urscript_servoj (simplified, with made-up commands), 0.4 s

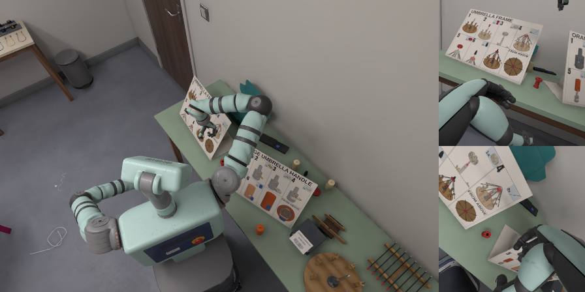R joints 115 77 -112 118 -102 102 -81, 373 -263 308, -29 40 -87, 7 -89 -44, 30, tips 13 9 92, 13 67 92, 5 37 63. L joints 58 36 -95 84 -6 25 116, 358 -39 71, -58 -65 -49, -74 67 -2, 52, tips 12 -7 105, 18 -72 106, 3 -71 105. Torso joints 299. Base. Camera -342 -85 1382, 51 -17 -84, -39 -92 -5
right: servoj([2.0141, 1.3478, -1.9580, 2.0549, -1.7886, 1.7863, -1.4171])
right: rq_move(160)
right: set_thumb([0.013, 0.009, 0.092])
right: set_index([0.013, 0.067, 0.092])
right: set_middle([0.005, 0.037, 0.063])
left: servoj([1.0180, 0.6309, -1.6524, 1.4605, -0.0964, 0.4440, 2.0229])
left: rq_move(90)
left: set_thumb([0.012, -0.007, 0.105])
left: set_index([0.018, -0.072, 0.106])
left: set_middle([0.003, -0.071, 0.105])
set_torso([0.299])
set_base([0.000, 0.000, 0.0000])

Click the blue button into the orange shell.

right: servoj([2.0046, 1.5103, -2.0546, 1.8978, -1.8393, 1.8461, -1.7330])
right: rq_move(216)
right: set_thumb([0.014, 0.022, 0.090])
right: set_index([0.014, 0.056, 0.092])
right: set_middle([0.005, 0.037, 0.062])
left: servoj([1.0187, 0.6302, -1.6529, 1.4591, -0.0964, 0.4447, 2.0233])
left: rq_move(88)
